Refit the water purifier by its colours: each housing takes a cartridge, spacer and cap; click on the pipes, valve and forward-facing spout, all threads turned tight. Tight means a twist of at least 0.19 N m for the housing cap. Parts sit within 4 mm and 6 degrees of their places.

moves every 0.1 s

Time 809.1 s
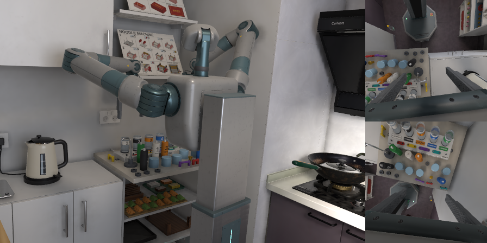C512 R521585735500600500573500568128e587469708 L437591679500600500427500432128e386519611

R500499498 L500499498500500500460
R499493493500499500500e504503503 L496499491500499500460
R499485485500498500500e514507504 L490499479500498500460
R498474475500496500500e523510503 L481499462500496500477
R499467468501495500500e527512502 L473499447501495500500
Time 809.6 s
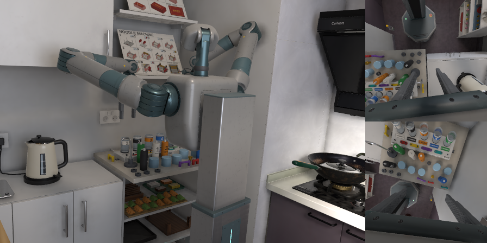C512 R521581731500600500572500570128e591470708 L432591671500600500429500430065e383519606

R502499498500500500500 L503499501500500500500
L514499521
hold
hold
hold
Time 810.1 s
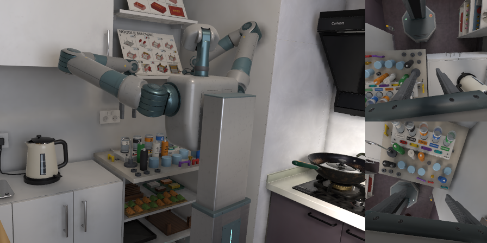C512 R521581732500600500572500570128e591470708 L435591674500600499428499430065e383520607

hold
R500499498 B500508500
B500522500
B500537500
B500544500
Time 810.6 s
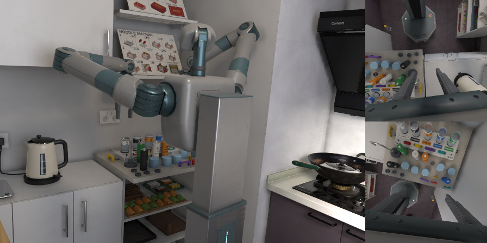C512 R514582725499600499572501570128e584470702 L428591668499600499428499430065e377520601

B500541500
B500528500
hold
hold
hold
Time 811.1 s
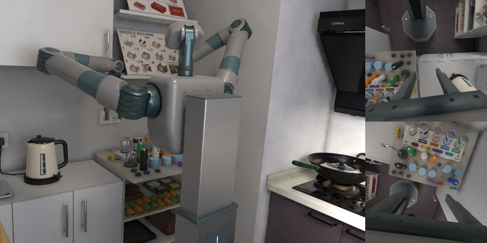C512 R506582718500600500572500570128e576470694 L420591660500600500428500430065e369520593

hold
hold
hold
hold
hold
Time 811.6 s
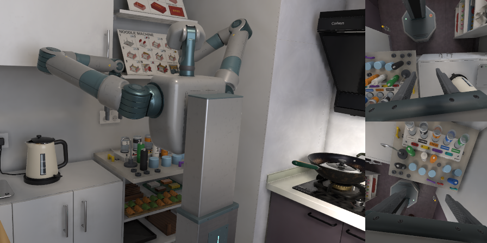C512 R505581717500600500572500570128e576470694 L419591660500600500428500430065e368520592

hold
hold
hold
hold
R498490489500499500500e504502501 L492499484500499500500
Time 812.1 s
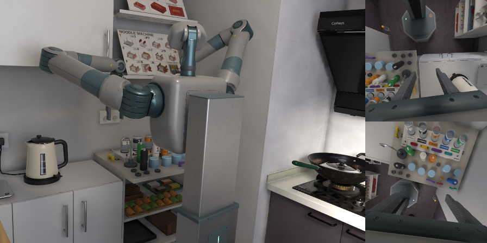C512 R507581718500600500572501570128e576470694 L420591661500600500428499430065e369520593

R497481482501497499500e511505501 L484500469501497499500
R498472474501496500500e519509502 L475500450501494499500
R500467469500496500500e522513504 L468500438500493499500
R502463465500496500500e525517507 L464500430500492500500
R505462463500496500500e523514503 L463501428499491500500
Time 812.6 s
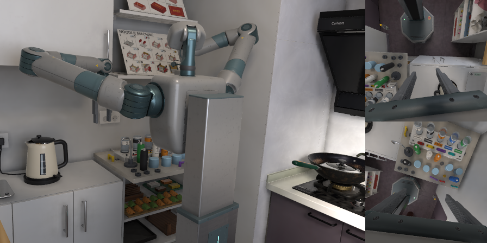C512 R506568706500600501567500574128e585474694 L407592637501600501435501424065e360521570

R509461461500497500500e520504493 L463502428499491500500
R513460461e518495482 L463503428499490500500
R517461460 L462504428499490500500
R521462460 L462505428499489500500
R526464461499502499500 L463507428499488500500
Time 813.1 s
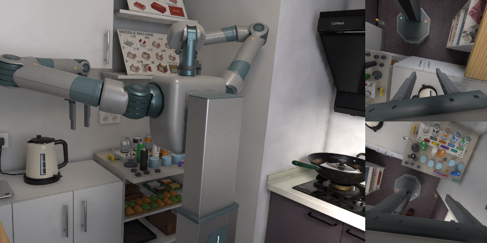C512 R512551689499600501566499575128e596474687 L390594606501600501448501415065e356529532

R530466463499504499500 L463508429499487501500e518524416
R535468465499505499500 L464511430499486501500e524526417
R539470465499506500500 L464514431499484501500e529529422
R542472467499508500500 L466519434499481500500
R544475469499509500500e537514471 L469524439499479500500
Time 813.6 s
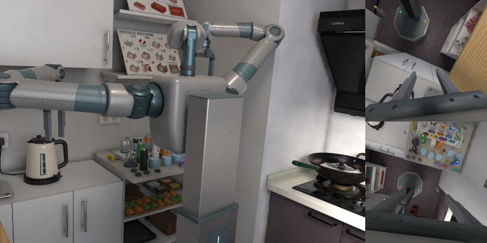C512 R526539675499600501572500570128e612476674 L375599579501600501467501406065e367541495

R546478471499510499500e536518471 L476527454499479500500
R546481474499510499500e535520472 L485527471499481501500
R540485479499509499500e529517472 L493519487499487501500
R532489485499507499500e523513476
R520494491
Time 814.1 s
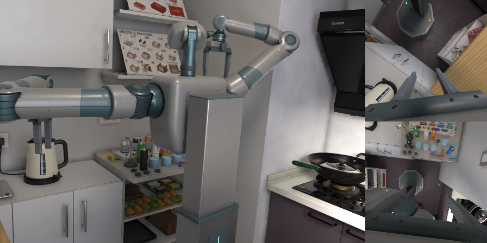C512 R545531663499600500581500559128e626484662 L368609566501600501491501400065e375548482

R510497496
hold
hold
hold
hold
R503499499 L502498499
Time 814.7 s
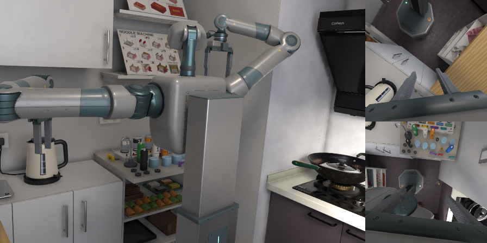C512 R546531663500600500581500558128e628485660 L368609567501600500491500400065e375548482

R504499498
hold
hold
hold
hold
B500498495
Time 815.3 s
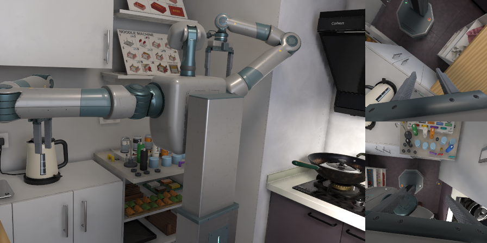C512 R546530663500600500581500558128e628486660 L368609566501600500491500400065e375548482

B500494486
B501489476
R504500502 B501485466
B500480457
B500476449
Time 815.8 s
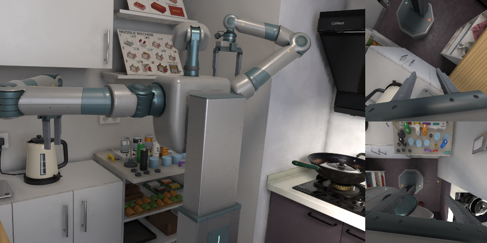C512 R559530664500600500587500550128e641486653 L372609586501600500481501402065e371548501

B500473441
L502498499 B500471434
B500469429
B500467425
B500465421
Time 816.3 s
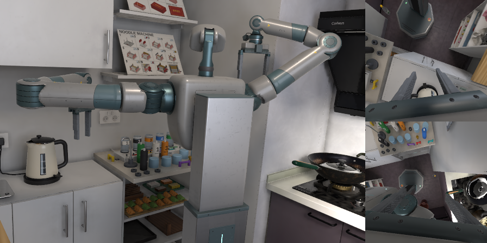C512 R592530660500600500596500527128e668486630 L392609631501600500457500410065e369548549

B499463419
B499463418
B499464419
B500465420
B500466423
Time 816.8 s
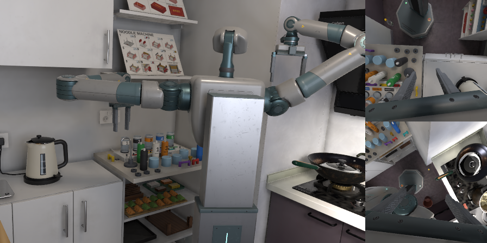C512 R630530646500600500600500497128e693486594 L430608677500600500432500427065e384548606

B500468428
B500470434
B500473440
B500477447
B500481456
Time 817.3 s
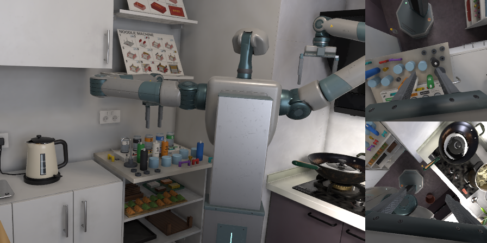C512 R656530626500600500596500473128e704486561 L469608705500600500417500445065e407548647

B501484465
B501488474
B500493484
hold
hold
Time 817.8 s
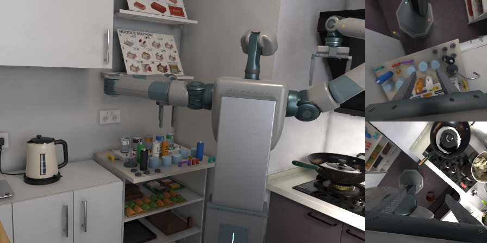C512 R664530618500600500594500465128e707486549 L484608712500600500412500452065e417548659

hold
hold
hold
hold
hold
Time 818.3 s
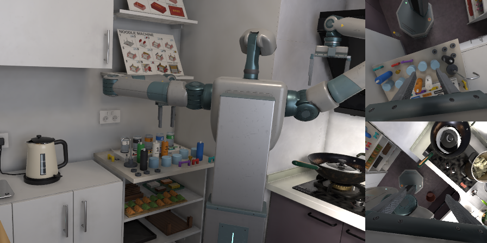C512 R663530618500600500594500465128e706485549 L484609712501600500412500452065e417548659

hold
hold
L496505504496491498500
L493511510492481494500
L490518517487469489500
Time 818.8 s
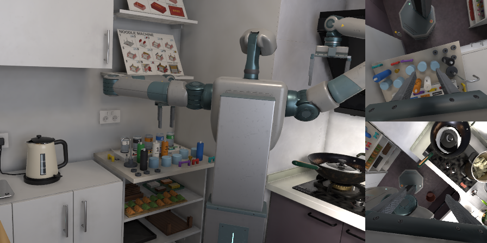C512 R663530618500600500594500465128e706485549 L483610713503600496417500444065e417548660

L488522523485461485500
L487525528486456482500
L486525531488454479500
L486525533491453477500
L486524535494453476500
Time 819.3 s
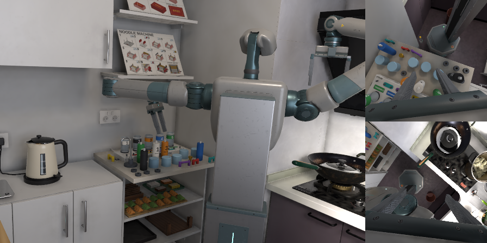C512 R663530618500600500594500465128e706486549 L477621726538592487468500405065e417551657

L486523536498455476500
L486521535501458478500
L488516529503465482500
L491511522504473487500
L495505512503484493500
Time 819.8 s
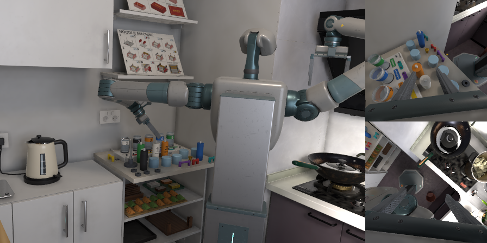C512 R663530618500600500594500465128e706486549 L472630740564575517526499403065e414553649

L498502505502493497500
hold
hold
hold
hold
L501498498
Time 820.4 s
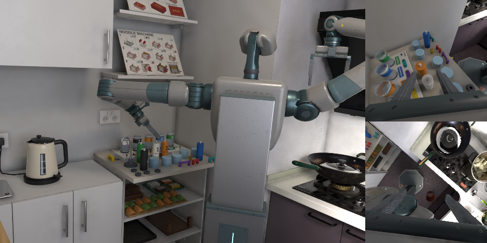C512 R663530618500600500594500465128e706485549 L471631742565573522532500405065e414553648

L501504498
L501516498
L501525498
L500527499
L500522499
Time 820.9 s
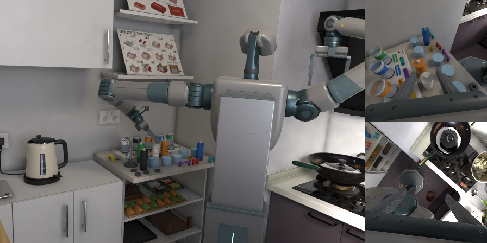C512 R663530618500600500594500465128e706485549 L471639742565573522532500405065e415553651

L500515499
L501508499
L501503499
L500500498500500501462
hold
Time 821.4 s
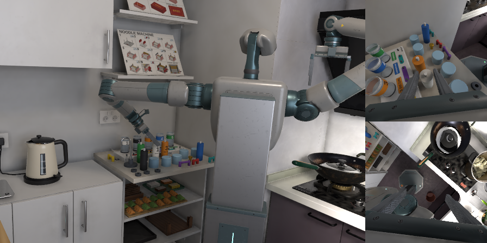C512 R663530618500600500594500465128e706486549 L471643742565573522532500405042e415554653

hold
L501499499
L499492500501496500500
L496481502501490500500
L491470504500480500500e494499466
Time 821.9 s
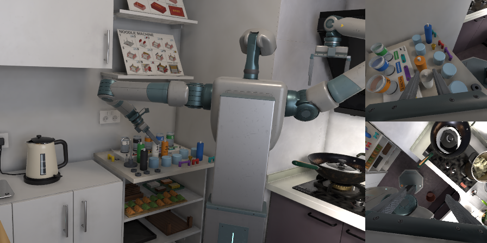C512 R663530618500600500594500465128e706485549 L470639742562574527539500408041e415553650

L485463507500471500500e491496458
Re500500499 L481460509501465499500e493488458
Re499499500 L478461509501464499500e496480465
L477465509501467499500e498476473
L477468509500469499500e499477480
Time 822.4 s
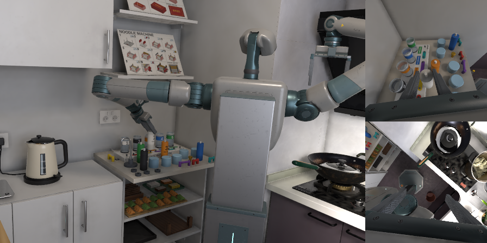C512 R663530618500600500594500465128e706485549 L461624746542573554578501438041e412547634

L476470509500470499500e500480484
L473472509500470499500
L470474509500469500500
L468474508501469500500
L463477507501466500500
